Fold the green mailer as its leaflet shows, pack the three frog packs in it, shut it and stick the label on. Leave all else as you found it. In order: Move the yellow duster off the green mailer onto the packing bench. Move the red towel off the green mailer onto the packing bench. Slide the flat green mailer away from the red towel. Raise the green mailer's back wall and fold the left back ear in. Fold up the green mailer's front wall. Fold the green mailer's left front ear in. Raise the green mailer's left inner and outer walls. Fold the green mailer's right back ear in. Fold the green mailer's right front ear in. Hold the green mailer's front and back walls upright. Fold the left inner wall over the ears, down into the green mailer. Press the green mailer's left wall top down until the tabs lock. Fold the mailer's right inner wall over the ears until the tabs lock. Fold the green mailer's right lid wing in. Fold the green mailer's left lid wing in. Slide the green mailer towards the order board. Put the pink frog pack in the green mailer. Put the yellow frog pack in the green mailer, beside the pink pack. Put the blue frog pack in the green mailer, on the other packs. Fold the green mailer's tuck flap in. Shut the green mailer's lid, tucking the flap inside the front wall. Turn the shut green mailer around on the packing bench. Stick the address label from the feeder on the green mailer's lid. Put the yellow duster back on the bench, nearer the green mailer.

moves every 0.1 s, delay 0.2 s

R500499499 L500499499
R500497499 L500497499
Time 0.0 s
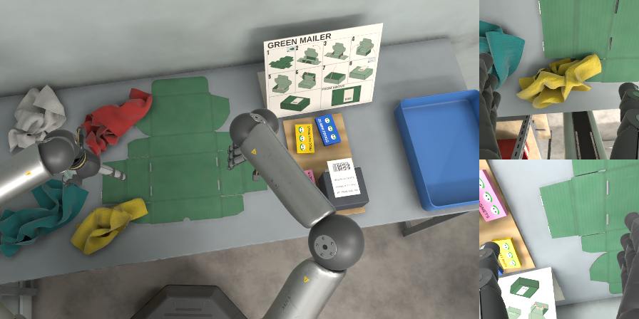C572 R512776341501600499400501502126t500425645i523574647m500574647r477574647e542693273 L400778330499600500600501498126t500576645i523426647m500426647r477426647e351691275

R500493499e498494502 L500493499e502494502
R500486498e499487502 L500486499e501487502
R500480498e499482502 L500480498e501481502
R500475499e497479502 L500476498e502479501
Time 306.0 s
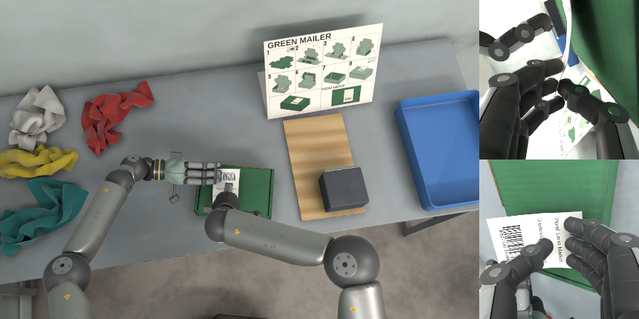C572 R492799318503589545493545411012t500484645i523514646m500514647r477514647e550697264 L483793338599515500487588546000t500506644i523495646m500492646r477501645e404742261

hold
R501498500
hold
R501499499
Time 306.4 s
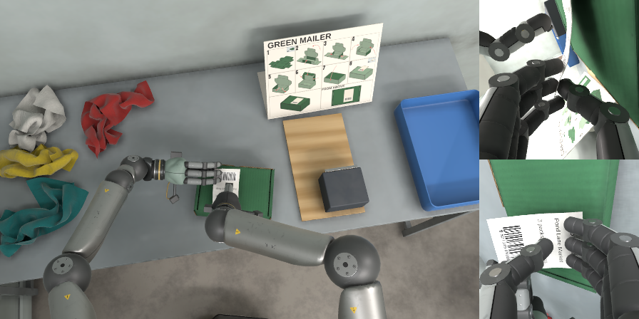C572 R492798318503589545493545411012t500484645i523514646m500514647r477514647e550697264 L483793338599515499487588546000t500506644i523495646m500492646r477501645e404742261

hold
R501501498 L502499498t500491496i500503499m500511495r500503499
R500504498 L504499496t500483490i500508496m500516492r500508496
R500508498 L506499494t500476486i500512495m500520490r500511494
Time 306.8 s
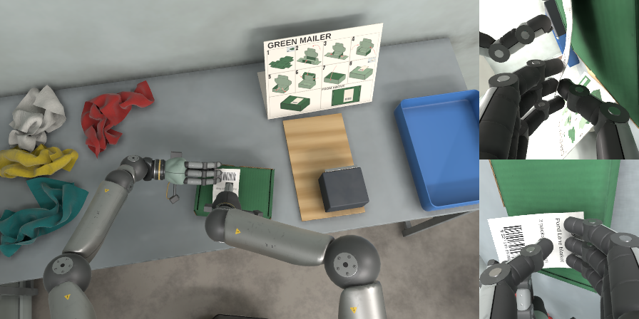C572 R492798319503589545493546411012t500484645i523514646m500514647r477514647e550697264 L483793338599515499487588546000t500506644i523495646m500492646r477501645e404742261

R501511499 Lt500477486i500510495m500520489
R501512500 L501499497t500485492i500505498m500514494r500502499
R501507500 Lt500498499i500500499m500504499r500496503
Rm500502500 Lt500502500i500498500m500501499r500494503
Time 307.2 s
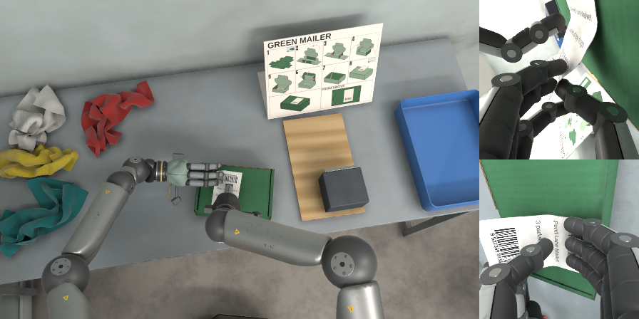C572 R492802318503589545493546411011t500484645i523513646m500513647r477513646e550700265 L484793337599515499487588546000t500504643i523498645m500491646r477511639e404742261

Rm500503501 Lt500502500m500500499r500494502
Ri500503502m500504501r500503501 Lt500502500i500498500r500496501
Ri500504502 Lt500502500m500499500r500497501
Rm500505501r500504501 Lt500505500i500496500m500496500r500495501
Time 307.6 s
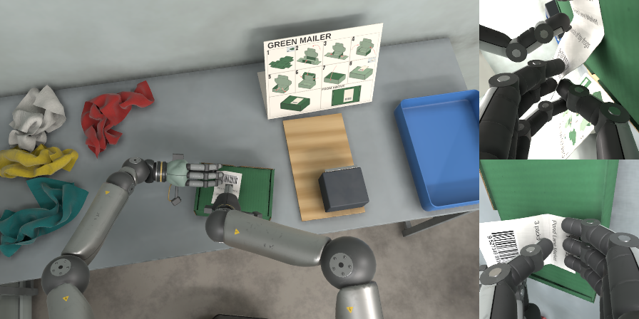C572 R491803319503589545493546411010t500484645i523512645m500511646r477512646e549701265 L484793337599515500487588546000t500506643i523496645m500490646r477505642e404742260

Ri500505502 Lt500510501i500491501m500493500r500487502
Rm500506502r500504502 Lt500513501i500490501r500484503
Ri500506503r500505502 Lt500513501r500486502
Lt500510501i500496501m500499500r500491502
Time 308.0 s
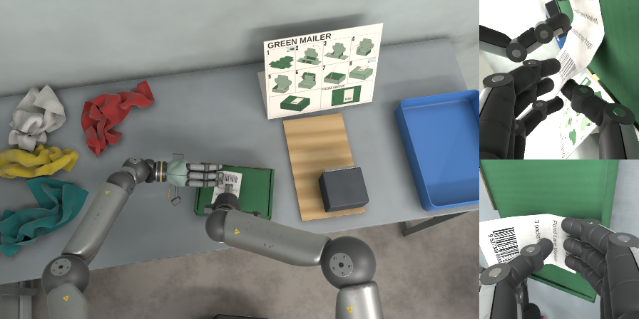C572 R492803319503589545493546411010t500484645i523512646m500512645r477512646e549701265 L484793337599515499487588546006t500511644i523492645m500487646r477499643e404742261

Ri500506503m500506502 Lt500507501r500495501
Ri500507502m500506502r500505502
Lt500501500
Ri500507502 Lt500499500
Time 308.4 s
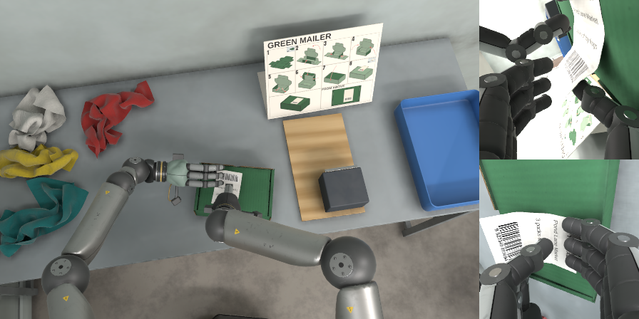C572 R492803319503589546493546411011t500484645i523512646m500513646r477513646e549701265 L484793337599515499487588546022t500524645i523485646m500484646r477485646e404742261

Rr500505502 Lt500498500
Ri500507503m500506503 Lt500497500
Ri500508503 Lt500496500
Rr500505502 Lt500496500
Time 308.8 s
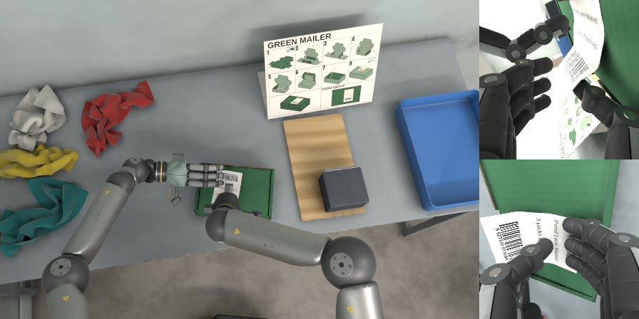C572 R492803319503589546493546411011t500484645i523513646m500513646r477513646e549700265 L484793337599515499487588546022t500523645i523485646m500484646r477485646e404742260

Rm500506502 Lt500496500
L501499500
Lt500498500
Ri500508502
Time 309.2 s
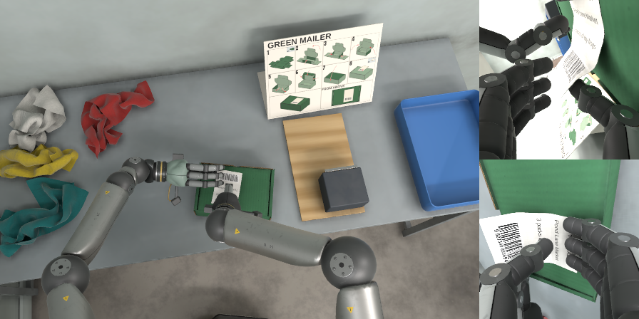C572 R492802319503589546493546411012t500484645i523513647m500514647r477514647e549700265 L484793337599515500487588546018t500519645i523485646m500484646r477485646e404742260

hold
Rm500506502r500505501
L501500503500499502500
Ri500508502m500507502 L500501509501498503500
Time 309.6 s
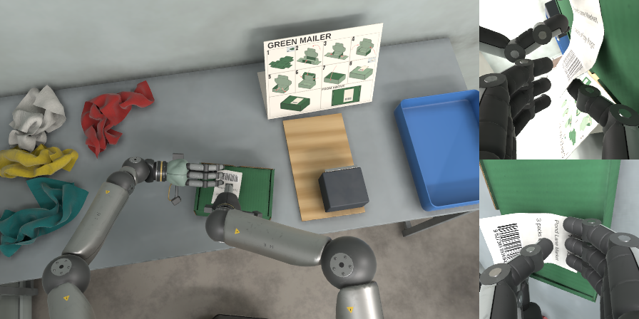C572 R492802319503589546493546411012t500484645i523513647m500514647r477514647e549700265 L484793337599515499487588546016t500518645i523485646m500484646r477485646e404742261

L500500513501498504500
L500499514501498504500t500501500
L500499514500498505500t500499500
Ri500508503 L499499516500498505500
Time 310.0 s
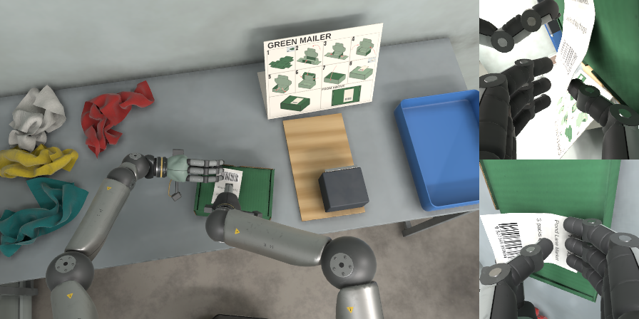C572 R492802319503589546493546411012t500484645i523514646m500514647r477514647e549700265 L484794342598519502482587546017t500518645i523485646m500484646r477485646e406741262

L499497517501498504500
L499498516500497504500
L499497511500498503500
hold
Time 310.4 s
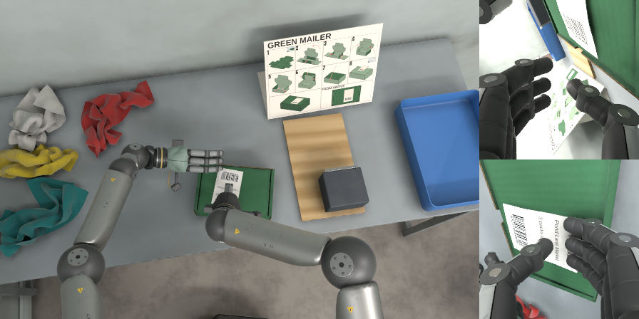C572 R492802319503589546493546411012t500484645i523514647m500514647r477515647e549700265 L483794349597525505475585546016t500517645i523485646m500484646r477485646e413739266

Ri500509503 L501499499t500501500
Rr500504502
hold
Ri500509502r500503501
L501499499
hold
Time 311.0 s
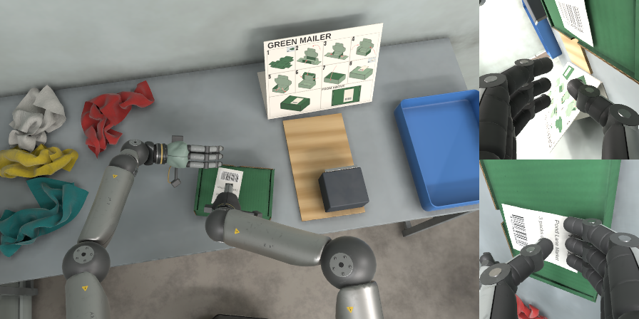C572 R492802319503589546493546411012t500484645i523514647m500514647r477515647e549700265 L483794351596527506473585546016t500518645i523485646m500484646r477485646e416738267

L496497498500499502500
Rm500506502 L483493496498497506500
L469488494496496509500
Ri500509503 L464487493495496511500
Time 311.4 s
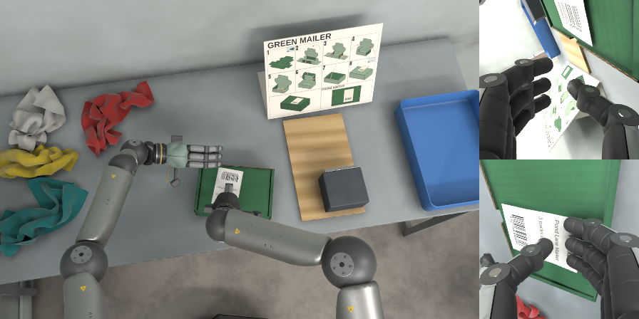C572 R492802319503589546493546411012t500484645i523514646m500514647r477514647e549700265 L481793351595529507471584545017t500518645i523485646m500484646r477485646e414737267

L468489492494495509500
L482493491491492503500
Rr500503501 L494498489489489498500
L499500488488488496500
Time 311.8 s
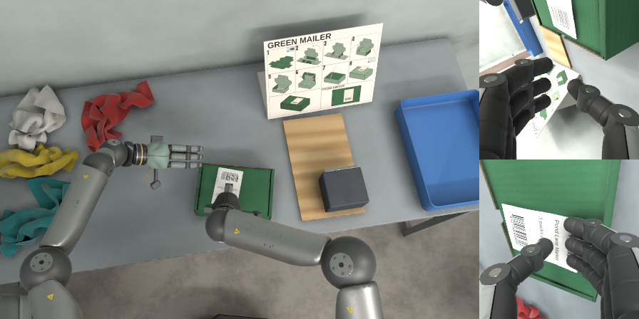C572 R492802319503589546493546411012t500484645i523514646m500514647r477514647e550700265 L468789349590542511457583537017t500518645i523485646m500484646r477485646e399727263

L498499489488488496500
Rr500502501 L498499489488488496500
L499499489488487496500
L499499489488487495500
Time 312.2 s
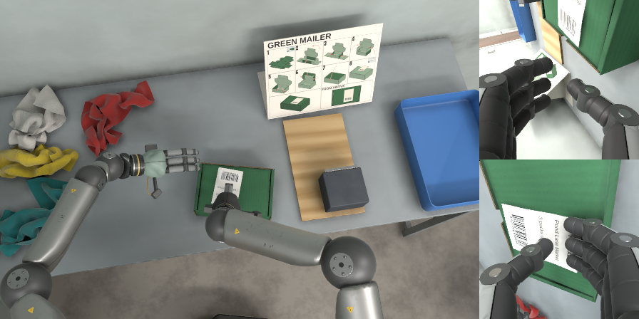C572 R492802319503589546493546411012t500484645i523514646m500514647r477514647e550700265 L466789344589540520457590511017t500518645i523485646m500484646r477485646e388730255

L498499489489488495500
L498499489489488495500e486503484
L499498488488488496500e487502485
L499499488488488496500e488504484
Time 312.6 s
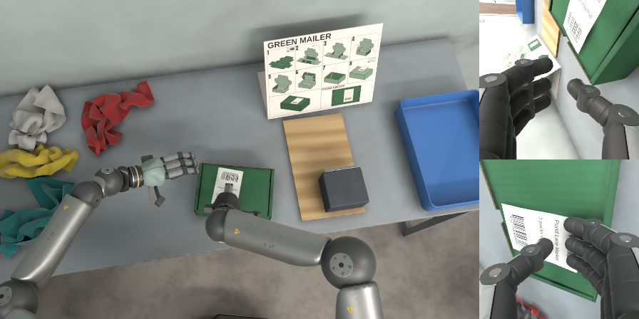C572 R492802319503589546493546411012t500484645i523514646m500514647r477514647e550700265 L465789340587539530463592487017t500518645i523485646m500484646r477485646e381734247

L499499489488487495500e489504485
L498499489488487495500
L498499489489488496500
L499499489489488496500
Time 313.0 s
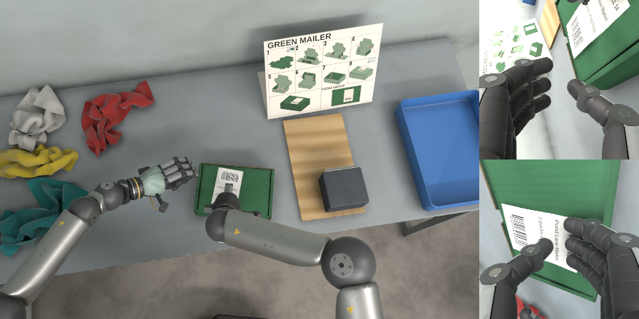C572 R492802319503589546493546411012t500484645i523514646m500514647r477514647e550701265 L464789335583539539474590464017t500518645i523485646m500484646r477485646e375735240

L499499489488488496500
Rr500502501 L499499489488488495500
L502500487491487497500
Ri500509504 L509506478497487503500
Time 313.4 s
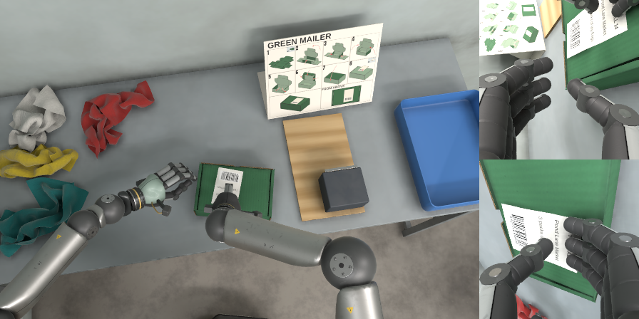C572 R492802319503589546493546411012t500484645i523514646m500514647r477514647e550701265 L462789331578542547488583445017t500518645i523485646m500484646r477485646e371735234

L516510471502486508500
L519512468504486510500
L518513472504488509500
Ri500510503 L513515486502493505500
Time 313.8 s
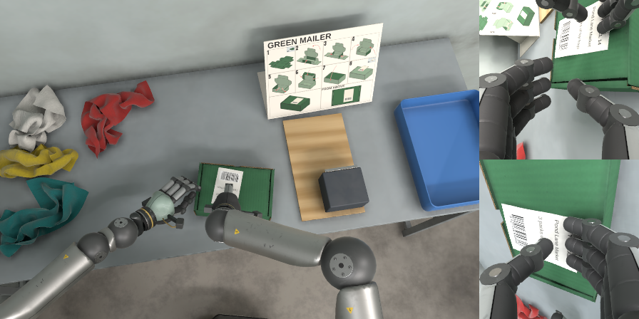C572 R492802319503589546493546411012t500484645i523514647m500514647r477514647e550701265 L466792322564547560496581441017t500518645i523485646m500484646r477485646e367735228

Rm500506501 L509517499
Rr500501501 L504518503
L502515501
L500509499500500501500
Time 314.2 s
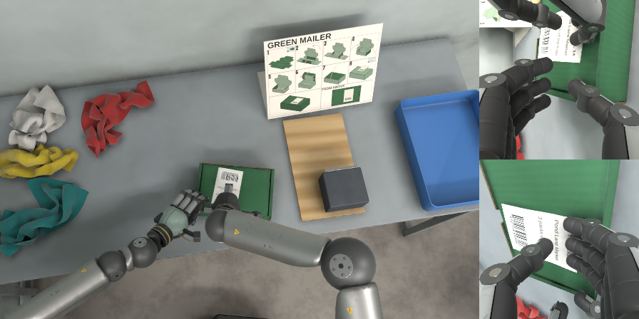C572 R492802319504589546493546411013t500484645i523513647m500514647r477514647e549701265 L471799317556550567496582443017t500518645i523485646m500484646r477485646e369740228

Ri500511502m500505502
Rr500502500 L500506500t500506502
Lt500508502
R502505501m500504502 Lt500509503
R504503510 Lt500511503
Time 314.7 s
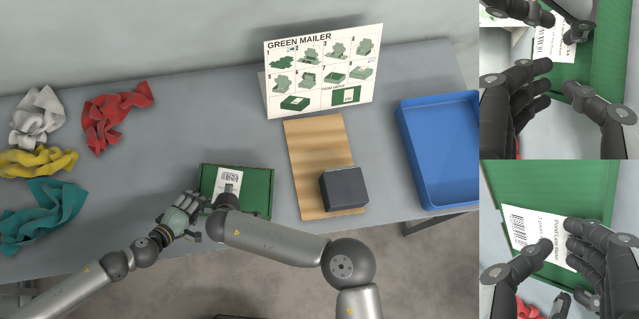C572 R492802319503589546493546411013t500484645i523514647m500515646r477514647e549701265 L471801317556550567496582443011t500512643i523485646m500484646r477485646e370742228

R507503520 Lt500512503
R508504529r500499500 Lt500513503
R508504531i500506503m500502501 Lt500513503
R507504532i500505502 Lt500514504
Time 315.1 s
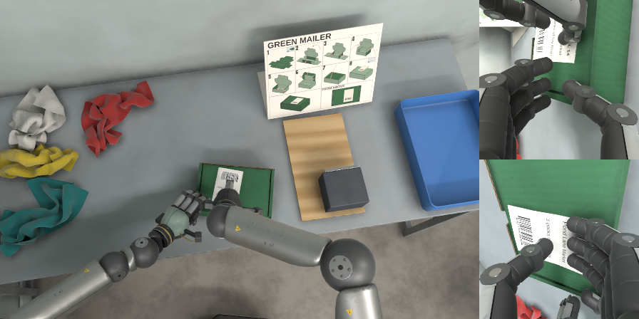C572 R492802323504589545493545411014t500484645i523517647m500516647r477515647e549701265 L471800317556550567496582443011t500513643i523485646m500484646r477485646e370742228

R507505532i500504502m500501501 Lt500514504
R507504532i500504502e490518500 Lt500515504
R503504528i500503502m500499500e487519499 Lt500515504
R491504517e480517496 Lt500516504
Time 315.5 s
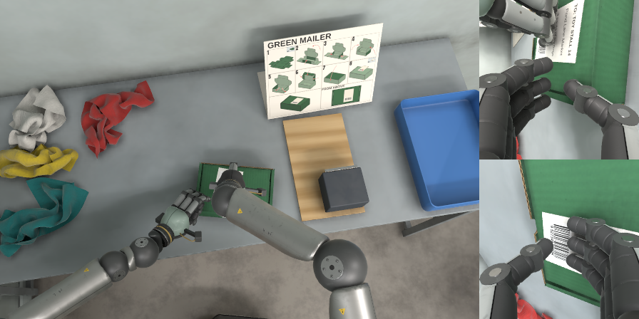C572 R495802336504589545493545411015t500484645i523517647m500516648r477514647e546705265 L471800317556549567496582443013t500514644i523485646m500484646r477485646e370742228

R481503502i500503502e480513496
R483502485i500503502e495505500 Lt500517504
R491501474m500501500e510498503
R496501469m500501500 L500508499t500518504e501500502
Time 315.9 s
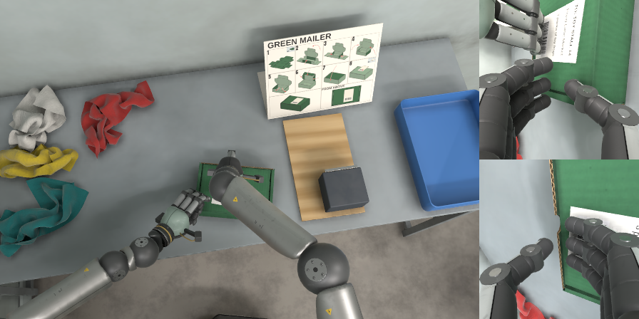C572 R492803344504589545493545411013t500484645i523515647m500514647r477514647e539711263 L471800317556550567496582443014t500515644i523485646m500484646r477485646e370742228

R496501468i500506501
R495501468m500502500
R494501468 Lt500518504
R495500469r500501500 Lt500519505
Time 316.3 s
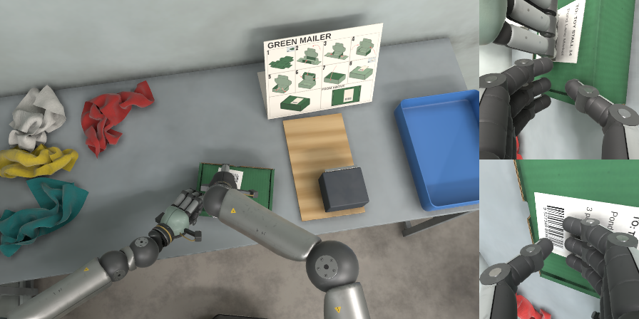C572 R489803332503589546493546412011t500484645i523513647m500513647r477514647e544708264 L471800318556549567496582443014t500516644i523485646m500484646r477485646e370741229

R499501472i500507502
R512501483
R521501497i500507502 Lt500519504
R519502513 Lt500519504
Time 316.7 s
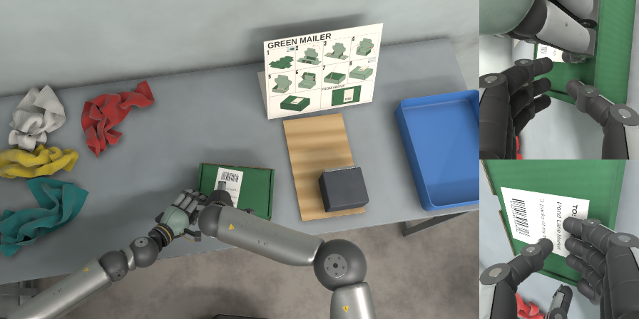C572 R487802319503589546493546412012t500484645i523513646m500514646r477514647e548707265 L471799318556549567496582443015t500517645i523485646m500484646r477485646e370741228

R511503524
R507503529m500499500
R506503529
R506503529 Lt500520504
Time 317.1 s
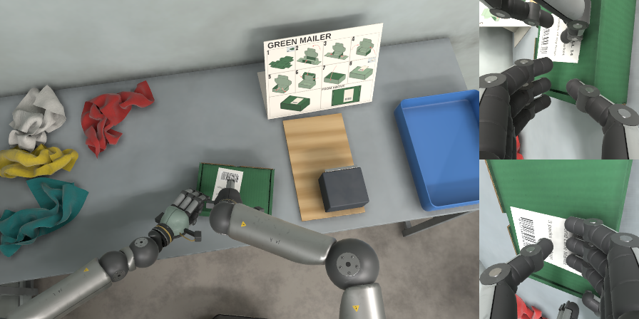C572 R493802323503589546493546411013t500484645i523515647m500515647r477514647e552707265 L471799318556549567496582443015t500517645i523485646m500484646r477485646e370741228

R506503525
R504502515
Ri500504501
hold
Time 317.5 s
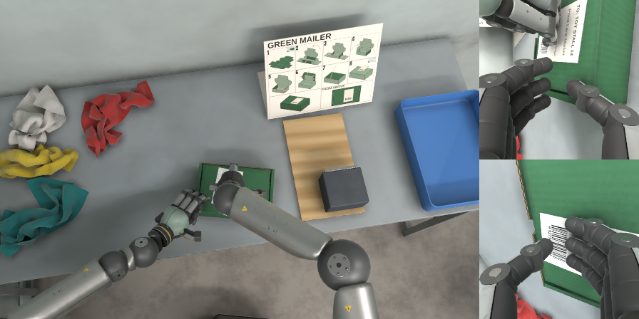C572 R495803334504589545493545411012t500484645i523515647m500514647r477514647e549709265 L471799318556549567496582443015t500517645i523485646m500484646r477485646e370741228

hold
R502491500 L500496497
R505480499t500498500i500505502m500502500r500502500 L498483497t500522503i500498500m500499500r500498500
R514475493t500494500i500505500m500506500r500505500 L489476500t500523501i500494500m500495500r500494500
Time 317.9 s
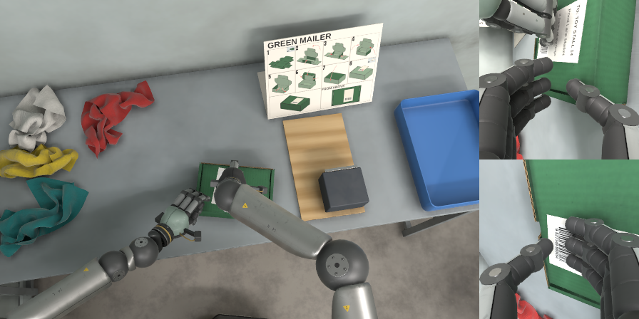C572 R495803336504589545493545411012t500484645i523516647m500514646r477514647e549709265 L471799318556549567496582443016t500517645i523485646m500484646r477485646e370741228

R523475486t500491500i500505499m500509500r500509500 L479474503t500516499i500491500m500492500r500491500
R528475483t500489500i500507499m500511500r500511500 L474476505t500500498i500489500m500490500r500490500
R528477484t500488500i500509499m500511500r500512500e530480497 L474478506t500495497i500489500m500489500r500489500
R528479485t500488500i500510500m500511500r500511500 L473479508t500497498i500489500m500488500r500489500
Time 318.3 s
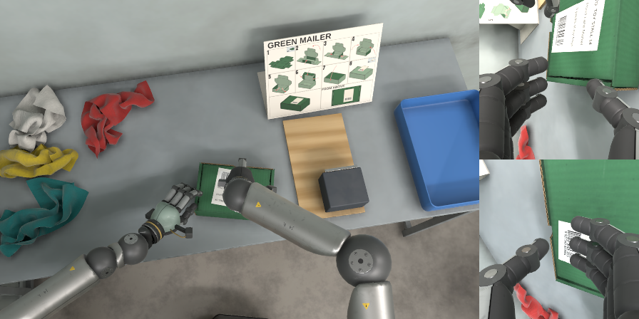C572 R502793333503589546493546411024t500478645i523522647m500520647r477520647e557702265 L465790319555550567495582443045t500541647i523478647m500478646r477478646e366735226

R528480485t500488500i500511500m500512500r500511500 L471480508499499500500t500497499i500495500m500494500r500494500
R528483481t500488500i500511500m500512500r500511500 L464488506494496502500t500502500i500494500m500494500r500494500
R528487478t500489500i500511500m500511500r500511500 L457495504489492504500t500505500i500493500m500493500r500493500
R528489477 L452500503486490505500t500509500i500490500m500490500r500490500
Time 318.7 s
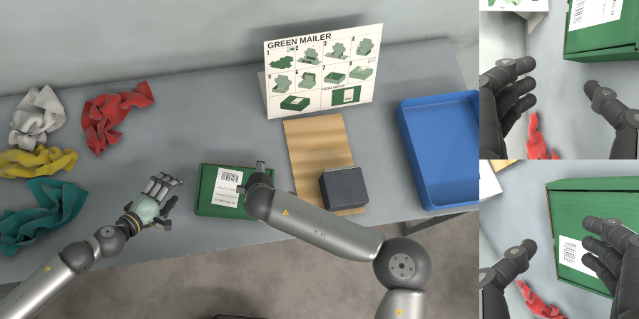C572 R514784327503589546493546411051t500465645i523534647m500534647r477534647e572694263 L452782322554551566496581441051t500536645i523468647m500467646r477467646e362727221

R528489477 L450500504486490505500t500511500i500489500m500489500r500489500
R528489477 L451500504485490505500t500512500i500489500m500489500r500489500
R527490477 L452500504485490506500t500512500i500488500m500489500r500489500
R527490477e526491486 L452501504485490506500t500512500i500488500m500489500r500488500
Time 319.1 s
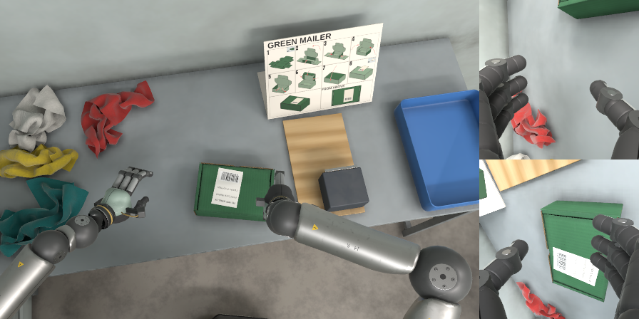C572 R526779317503589546493546411068t500457645i523543647m500543647r477542647e586690259 L430782324541567561500567426071t500545645i523456647m500456646r477456647e359720217

R527490477t500499500 L453501504486491506500t500510500i500491500m500491500r500491500
R526492477 L451503502488493505500r500494500
R523495477 L452505500489495505500
R522496477 L451506500490496505500e505497513
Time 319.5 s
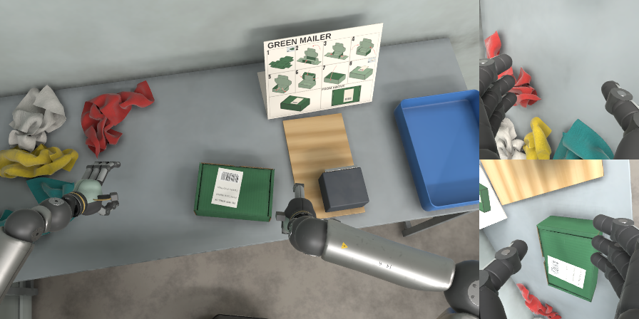C572 R537775307503589546493546411069t500456645i523543647m500543647r477543647e599686252 L409783326527582550507550414096t500557646i523444647m500444647r477444647e360719220

R522496478 L452505500490497505500
R523497477 L451505500490497505500
R522497477e518492481 L452506499490497505500
R522496477e516486479 L451506500490497506500
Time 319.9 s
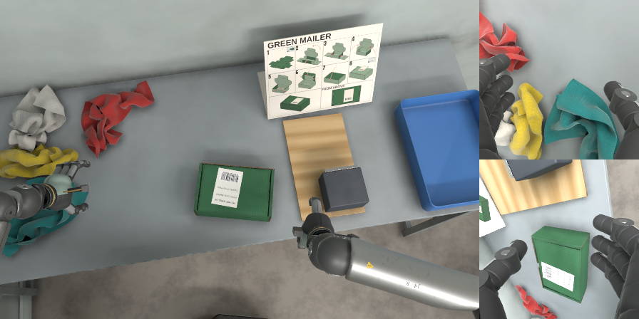C572 R547773298503589545493546411070t500456645i523543647m500543647r477543647e609685245 L386786326519590538509537408099t500559645i523443647m500443647r477442647e362717224

R520496479e515491481 L455506500491497505500
R513497486 L472503499495498503500
L491500499498499502500
hold
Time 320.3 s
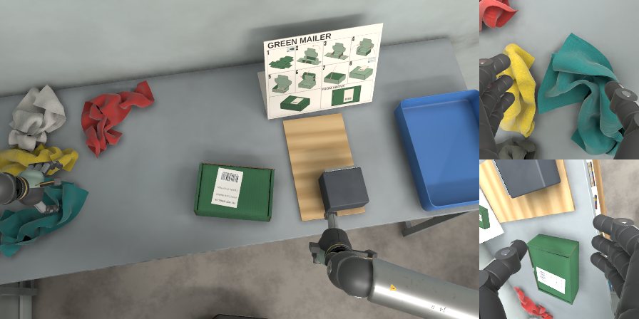C572 R555772289503589545493546411070t500456645i523543647m500543647r477543647e618681236 L366789326513596526512525404099t500559645i523443647m500443647r477442647e367717234

hold
R501500499
hold
B502503500
B509513500
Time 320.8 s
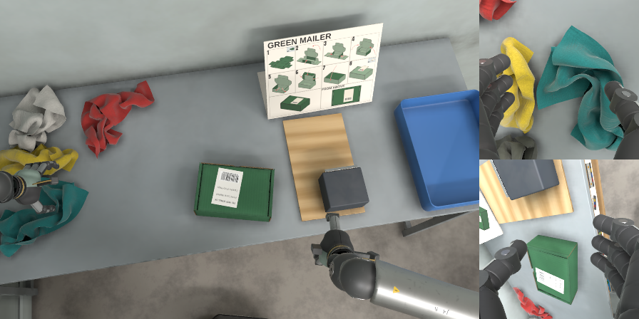C572 R556771289503589545493545411070t500456645i523543647m500543647r477543647e619681235 L365789326511596525512524404099t500559645i523443647m500443647r477442647e368717236

B517526500
R496500502500500499500 B524537499
B529544499
R496499501 B529544500
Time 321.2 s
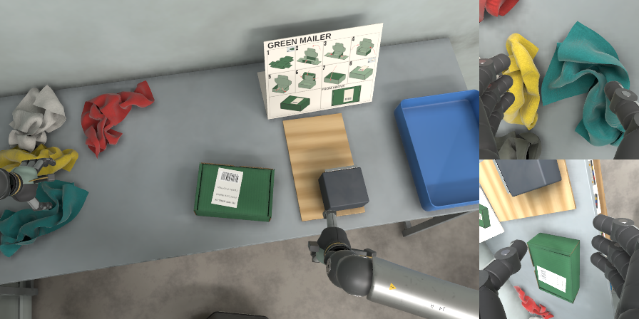C572 R554771290503589546492546411070t500456645i523543647m500543647r477543647e614681239 L363788328511596526511524404099t500559645i523443647m500443647r477442647e363717240

B526539500
B519530499
B510516499
hold
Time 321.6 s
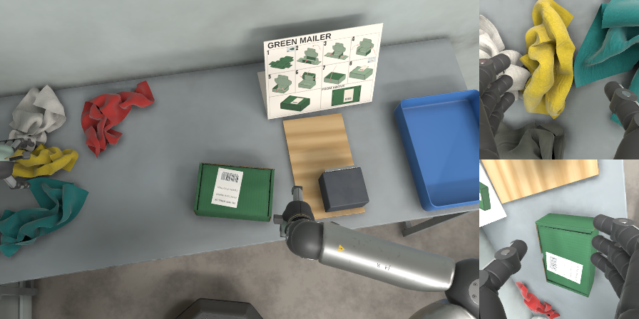C572 R533772307504589545493545411070t500456645i523543647m500543647r477543647e596681253 L342791345512596525512523403099t500559645i523443647m500443647r477442647e346717254

hold
hold
hold
hold
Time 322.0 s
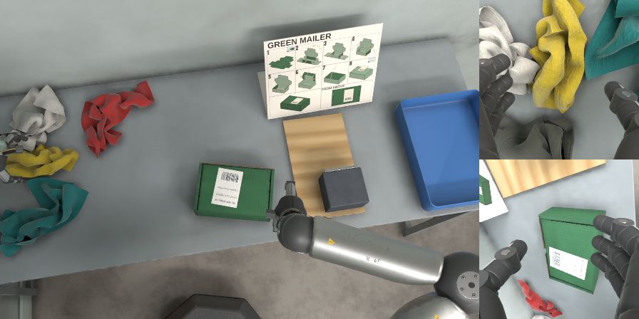C572 R531771309504589545492546411070t500456645i523543647m500543647r477543647e593681255 L340789347511596525511524404099t500559645i523443647m500443647r477442647e342717256

hold
hold
hold
hold
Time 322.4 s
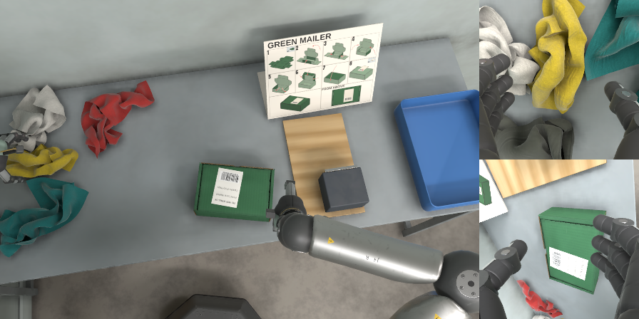C572 R530772309504589545493545411070t500456645i523543647m500543647r477543647e593681256 L340790347512596525511524403099t500559645i523443647m500443647r477442647e342717257

hold
L500503500499501500500t500496500i500503500m500503500r500503500
L500506501499502501500t500493500i500506500m500507500r500507500
L500506502499502501500t500490500i500509500m500510500r500510500
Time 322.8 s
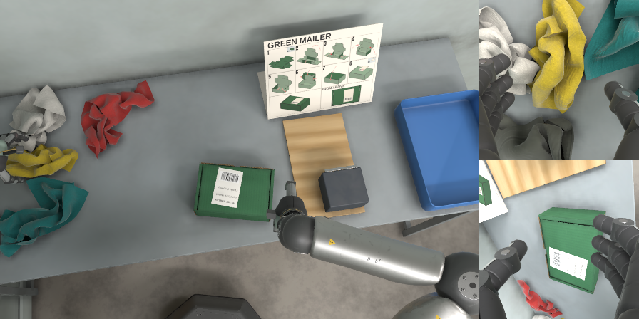C572 R530771309504589545493546411070t500456645i523543647m500543647r477543647e593681255 L340789347511596525511524404099t500559645i523443647m500443647r477442647e342717257

L500506501498501502500t500490500i500511500m500511500r500511500
L500506501498501502500i500511500m500511500r500511500
L500506501499502501500t500495500i500511500m500511500r500511500
L499506501499502501500t500495499i500511500m500512500r500511500
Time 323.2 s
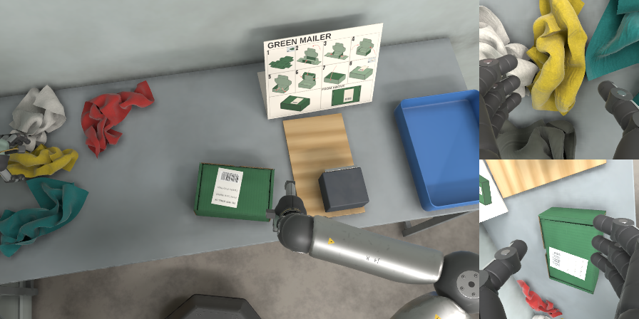C572 R530772309504589545493545411070t500456645i523543647m500543647r477543647e593681255 L339793348510597522509522403081t500551645i523451647m500452647r477452647e345718260

L500507501499502501500t500493499i500512500m500512500r500511500
L500506501498502501500t500492500i500505500m500505500r500505500
L500506501498502502500t500491500i500505500m500505500r500505500
L500506502t500490500i500504500r500504500
